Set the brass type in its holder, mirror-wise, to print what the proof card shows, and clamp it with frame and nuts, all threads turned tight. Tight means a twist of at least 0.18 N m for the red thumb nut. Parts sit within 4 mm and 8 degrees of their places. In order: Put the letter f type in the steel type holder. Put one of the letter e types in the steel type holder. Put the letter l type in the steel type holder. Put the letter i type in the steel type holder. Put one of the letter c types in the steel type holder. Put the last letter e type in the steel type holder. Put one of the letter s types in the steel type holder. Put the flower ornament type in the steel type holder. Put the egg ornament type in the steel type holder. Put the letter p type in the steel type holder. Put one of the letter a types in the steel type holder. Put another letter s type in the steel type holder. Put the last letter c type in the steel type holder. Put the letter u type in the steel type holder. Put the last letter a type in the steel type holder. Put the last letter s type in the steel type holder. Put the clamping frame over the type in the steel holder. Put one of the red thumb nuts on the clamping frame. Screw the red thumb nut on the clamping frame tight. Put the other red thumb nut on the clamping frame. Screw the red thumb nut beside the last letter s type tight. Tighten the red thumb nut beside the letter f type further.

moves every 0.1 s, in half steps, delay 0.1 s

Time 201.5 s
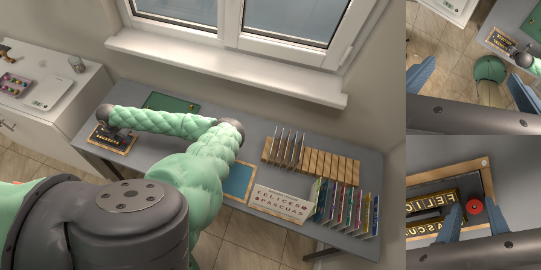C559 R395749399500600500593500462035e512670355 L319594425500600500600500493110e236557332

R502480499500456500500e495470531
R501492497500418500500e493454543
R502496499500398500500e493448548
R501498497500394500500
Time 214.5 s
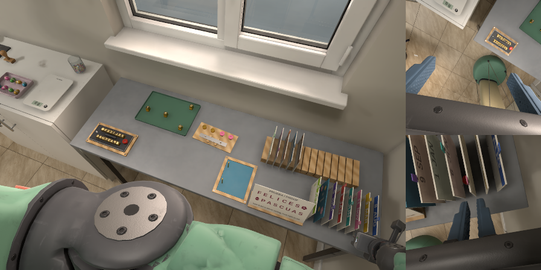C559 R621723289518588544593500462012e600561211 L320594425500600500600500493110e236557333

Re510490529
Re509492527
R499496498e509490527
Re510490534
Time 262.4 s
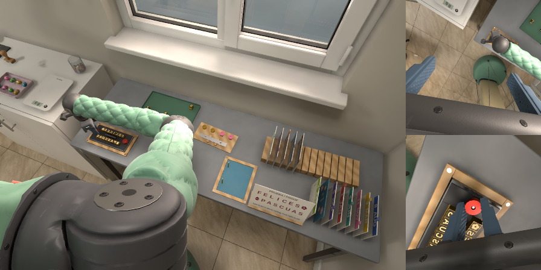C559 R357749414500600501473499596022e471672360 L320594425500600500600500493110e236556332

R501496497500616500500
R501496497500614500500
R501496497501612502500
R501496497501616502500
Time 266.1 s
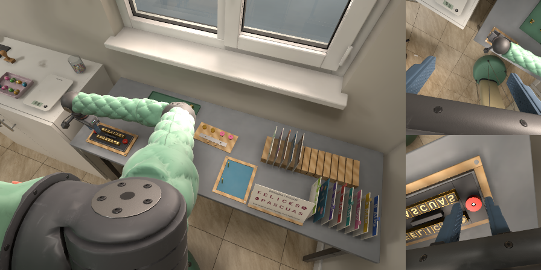C559 R357746414500600501408500540035e473662368 L320594425500600500600500493110e236556332

R501496497498384501500
R502494499500388500500
R502496499500386500500
R501496497500386500500
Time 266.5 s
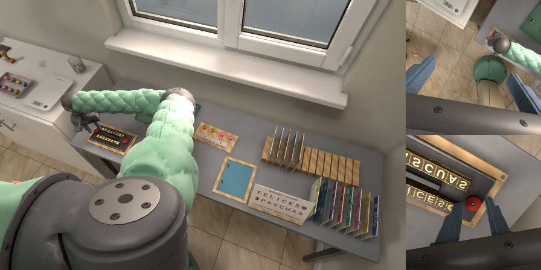C559 R357746414500600500409500459035e473653375 L320594425500600500600500493110e236556332

R502500496500406500500
R503510498500448500500
R503516498500484500465
R501510497
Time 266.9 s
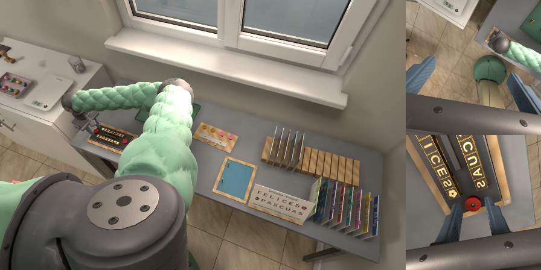C559 R357748414500600500453500412035e471648378 L320594425500600500600500493110e236556332

hold
hold
hold
hold
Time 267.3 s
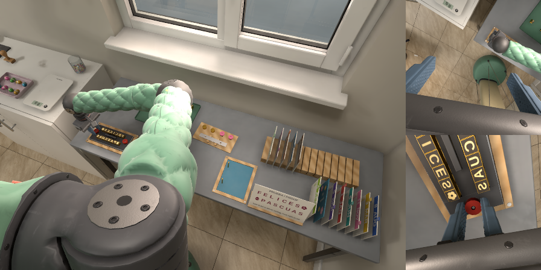C559 R357749414500600500453500412023e471648378 L320594425500600500600500493110e236556332

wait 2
R501496497500544500500e484512493
R501496497500588500500
R501496497500606500500
R501496497501608502500
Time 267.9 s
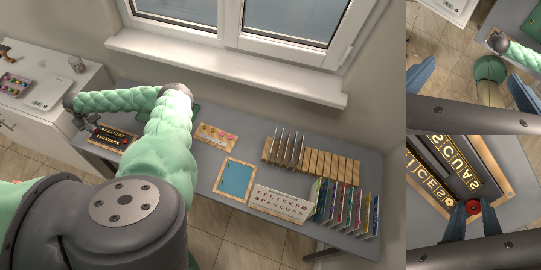C559 R357749414500600500422500438023e471651377 L320594425500600500600500493110e236556332

R501496497501608502500
R501496497501608502500
R501496497501608502500e484536472
R501496497501606502500
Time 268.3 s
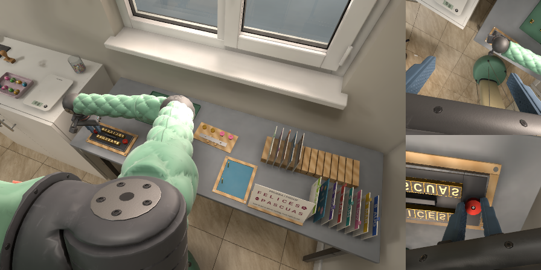C559 R357749414500600501401500512022e472659371 L320594425500600500600500493110e236556332

R501496497499608503500
R501496497499608503500
R501496497499610503500
R501496497501608502500
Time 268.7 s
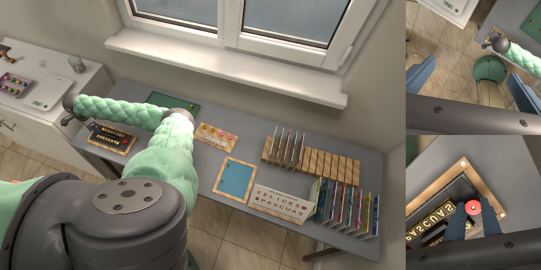C559 R357749414500600500438500578022e472667364 L319594425500600500600500493110e236556332

R501496497501610502500e473536465
R501496497501610502500
R501496497499610503500
R501496497499608503500
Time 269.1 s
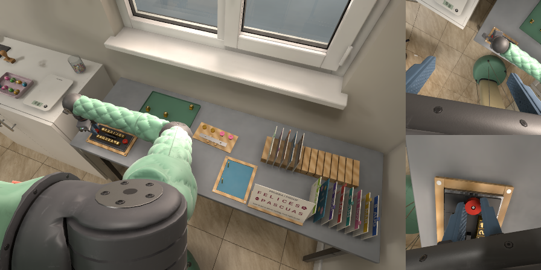C559 R357749414500600501512499599022e469676356 L320594425500600500600500493110e236556332

R501496497498610501500e462532462
R501498497500604500500
R501498497501566502500
hold
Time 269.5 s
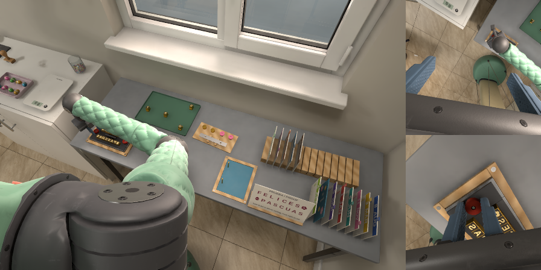C559 R357749414501600501575499566024e465683347 L320594425500600500600500493110e236556332

R501498497498508501500
hold
R501498497500502500500
R501498497500506500500
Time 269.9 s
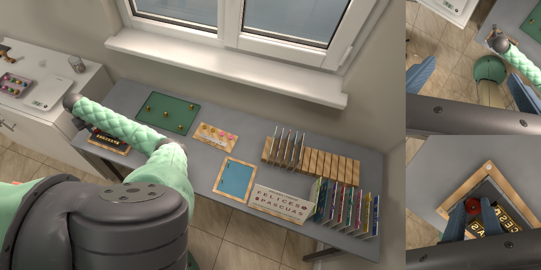C559 R358749414500600500579500562024e464685346 L320594425500600500600500493110e236556333

R501496497500530500500
R501496497501552502500
R501496497501542502500
hold
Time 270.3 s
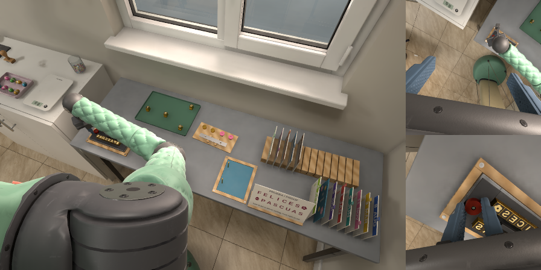C559 R357749415500600501591499542024e463687343 L319594425500600500600500493110e236556332

hold
hold
R500498496500530500500
R500498496500554500500
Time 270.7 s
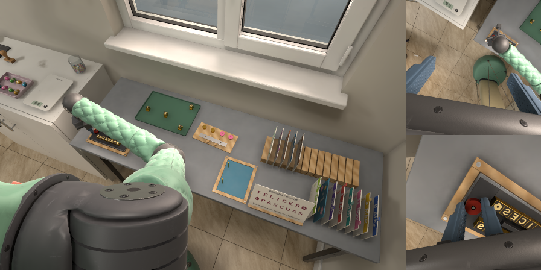C559 R357749415500600501593500537024e462687342 L320594425500600500600500493110e236556332

R500496496498542501500e476502491
hold
hold
hold
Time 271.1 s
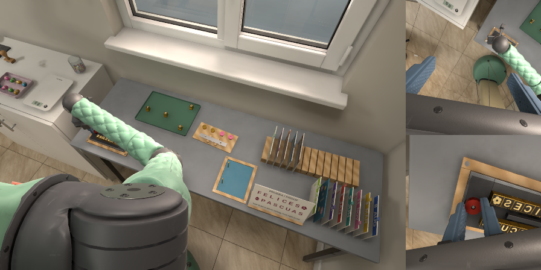C559 R358749414501600500599499514022e460689339 L320594425500600500600500493110e236556332

R501496497501530502500
R501496497501554502500
R501496497501542502500
hold
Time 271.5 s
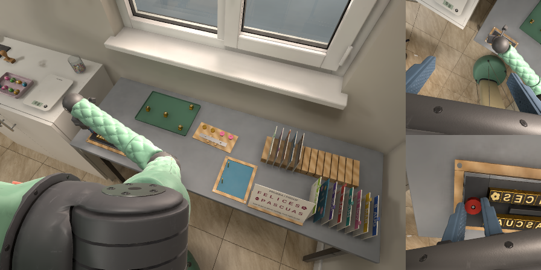C559 R358749414500600500600500491024e458691336 L320594425500600500600500493110e236556332

hold
hold
R502496499500532500500
R502496499500556500500
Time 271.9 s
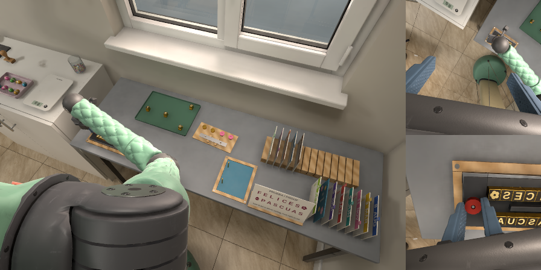C559 R357749414500600501599500486024e457691335 L320594425500600500600500493110e236556333

R501498497500542500500
hold
hold
hold
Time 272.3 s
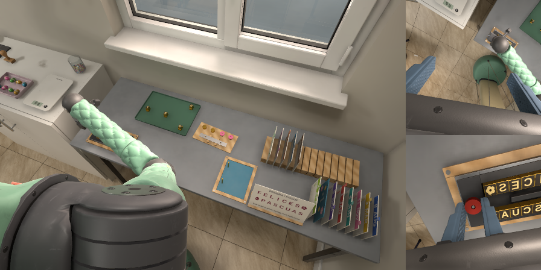C559 R357749414501600501593500462024e454693331 L320594425500600500600500493110e236556333

R502498499499500503511
hold
hold
hold
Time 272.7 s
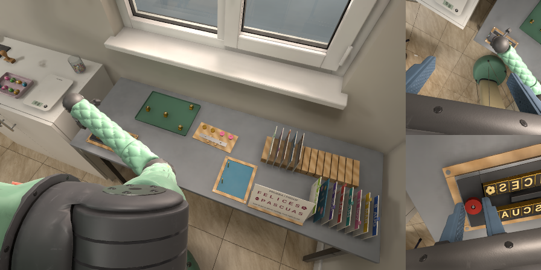C559 R357749414500600500593500462035e454693331 L320594425500600500600500493110e236556333

R502492499
R501474497
R502456496
R507454496502496499500
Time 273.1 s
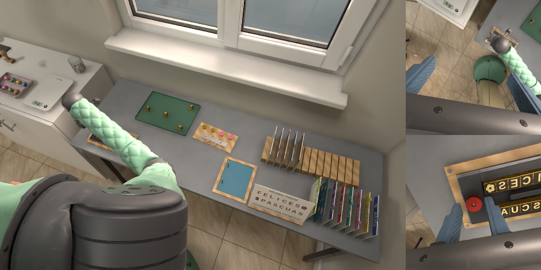C559 R357746414500600500593501462035e454693331 L320594425500600500600500493110e236556333

R509466495502488499500e506486522
R512478493500472500500
R518486492500458500500
R524492489499444498500
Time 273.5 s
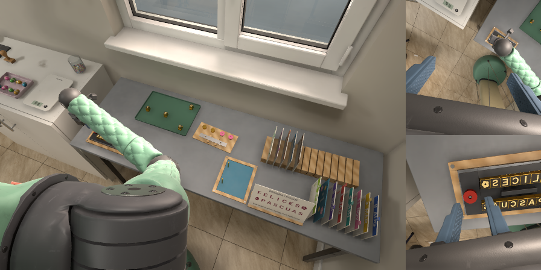C559 R360740413500600501598500481035e460692334 L320594425500600500600500493110e236556333

R525490491499434498500
R525492491498428501500
R522494490498428501500
R522494490500428500500e537472541
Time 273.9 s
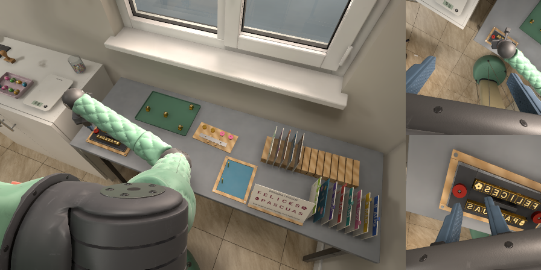C559 R364739412500600500597500525035e468690339 L320594425500600500600500493110e236556333

R522494490500428500500e535470542
R520496491500428500500e532470539
R520496491500428500500
R520496491500428500500
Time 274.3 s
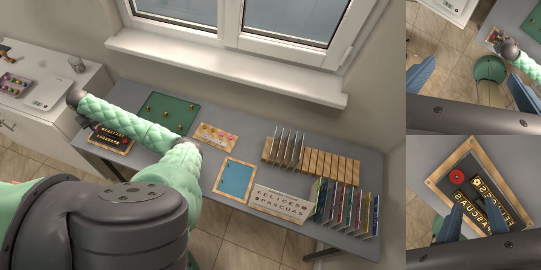C559 R368738410500600501570499571035e478685346 L320594425500600500600500493110e236556332

R518494492500430500500
R518496492499430498500
R520496491499428498500
R518496492498426501500
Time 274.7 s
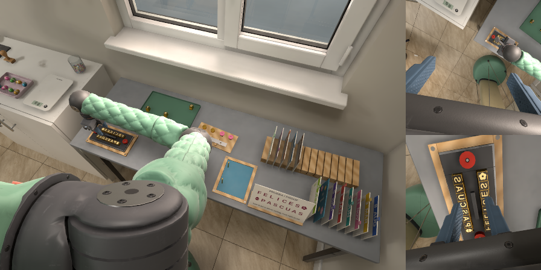C559 R372738409501600501524499597035e485679352 L320594425500600500600500493110e236556332

R517496490498426501500
R518496492500428500500
R518496492500428500500
R520498491500428500500
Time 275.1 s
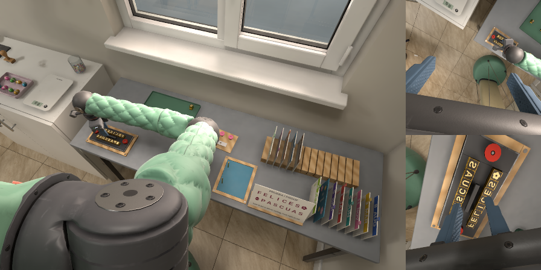C559 R375738407500600501471499596035e492672358 L320594425500600500600500493110e236556332

R520498491500426500500
R517496490500430500500
R518496492500428500500
R520498491500426500500e511460531
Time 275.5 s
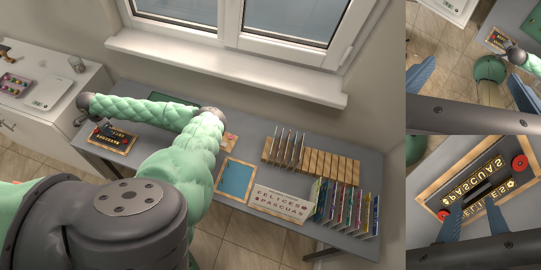C559 R379738405500600501426499567035e497665363 L320594425500600500600500493110e236556332

R520496491499428498500
R519496494499428498500
R519498489500428500500
R521498488500428500500
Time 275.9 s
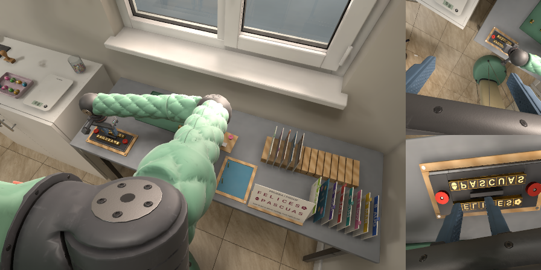C559 R383738404500600501402500519035e502657369 L320594425500600500600500493110e236556332

R522496490500428500500
R522496490498428501500
R524498489498430501500
R525500491500432500500
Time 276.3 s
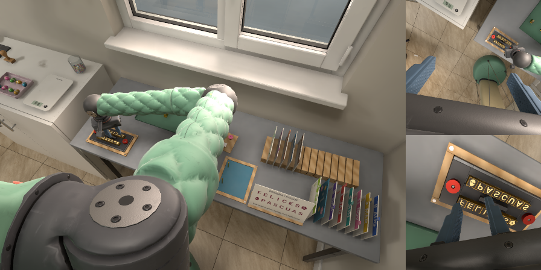C559 R387738402500600500406500467035e506650373 L320594425500600500600500493110e236556332

R525500491500434500500
R521500488500444500500
R520500491500458500500
R524504489500474500500
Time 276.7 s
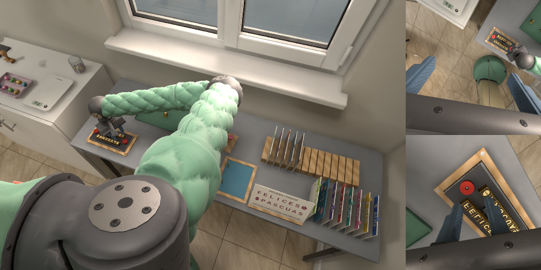C559 R392739400500600501430500429035e509644376 L320594425500600500600500493110e236556332

R525508488
R518506492
R507500496500500500500
hold
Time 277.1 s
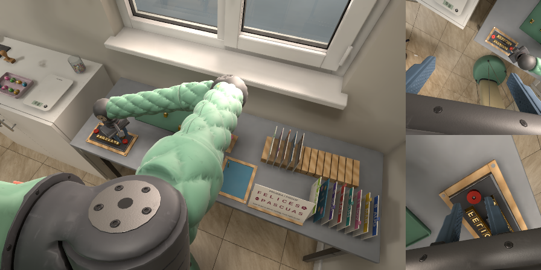C559 R396741399500600500435500424035e513643375 L320594425500600500600500493110e236556332

hold
hold
hold
R502498496
hold
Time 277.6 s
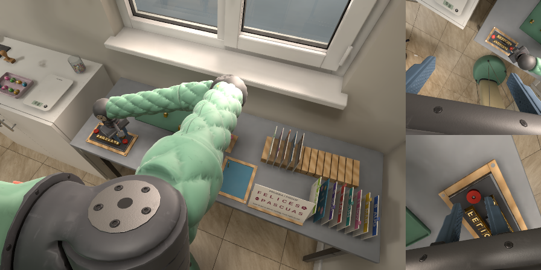C559 R396740399500600500435500424035e513643375 L319594425500600500600500493110e236556332

hold
hold
hold
R501514497
R500530496
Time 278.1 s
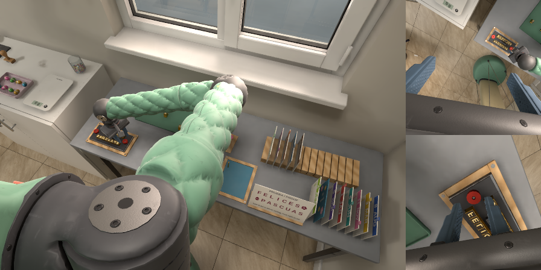C559 R396741399500600500435500424035e513643375 L320594425500600500600500493110e236556332

R500532496
R501524497
R503514498
R503508498
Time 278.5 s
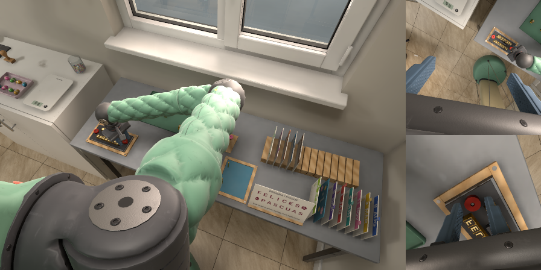C559 R395747399500600500435500424035e511646374 L320594425500600500600500493110e236556332

R502504499
hold
hold
R503496498500500500465
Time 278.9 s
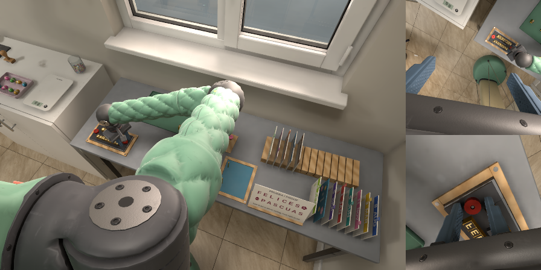C559 R395749399500600500435500424035e511647373 L320594425500600500600500493110e236556332

hold
hold
R501498497
hold
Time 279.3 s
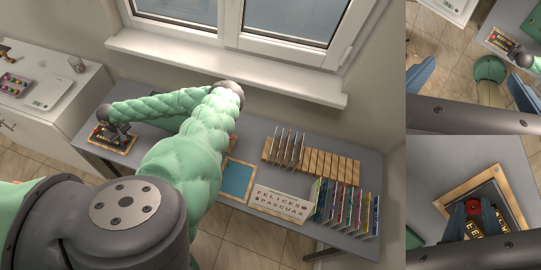C559 R396748399500600500435500424024e511647373 L320594425500600500600500493110e236556332

hold
R501498497500546500500
R501498497500594500500
R501498497501612502500
R499498498501618502500
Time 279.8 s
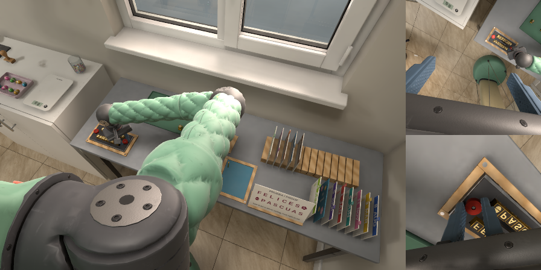C559 R396748398500600500410500457025e512651370 L320594425500600500600500493110e236557332

R499498498501616502500
R499498498500616500500e492554461
R499498498500614500500
R499498498501614502500
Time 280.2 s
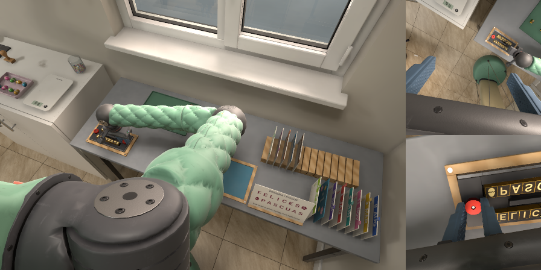C559 R396748399501600500408500539023e513662362 L320594425500600500600500493110e236557332

R499498498501616502500
R500498500501616502500
R499500498501618502500
R502500499501618502500
